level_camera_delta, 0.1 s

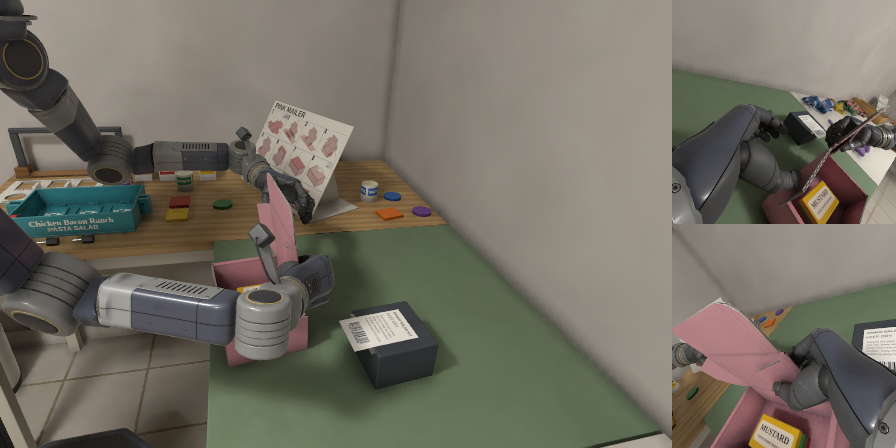R -57 401 625, -40 38 84, 89 -5 45, 4, tips 14 34 123, 19 52 125, 6 53 124, -12 57 120, -28 52 110. L -94 391 806, 6 39 -92, -100 9 -2, 54, tips 15 -17 124, 21 -85 126, 4 -88 125, -13 -89 121, -28 -91 109. Base. Camera 554, 2 45 89, 100 -4 0

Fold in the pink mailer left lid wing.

R501506500499500500496t495529487i500485493m499489494r500500500l501498499 L493501475501507500515t500514500i500496500m500499500r500500500l500500500 B500500500
